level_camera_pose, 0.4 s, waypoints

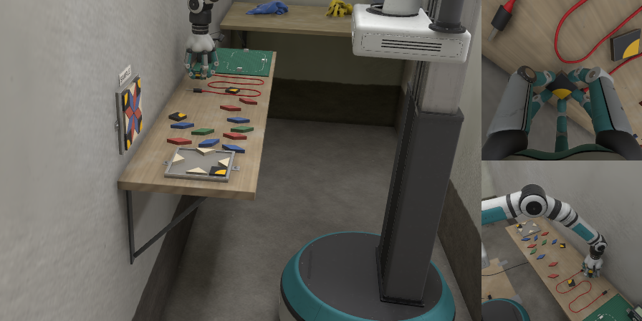R -125 593 1911, 0 100 0, -20 0 -98, 41, tips 0 -31 147, 29 -10 147, 14 21 146, -17 24 146, -24 -7 147. Base. Camera 645, 2 44 90, 100 -4 0
R469648728500600500480500402041t500500500i500500500m500500500r500500500l500500500 B500500500

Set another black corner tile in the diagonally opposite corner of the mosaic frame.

R469647687499600501439501421026t500505498i493502497m498494497r503496498l508502497
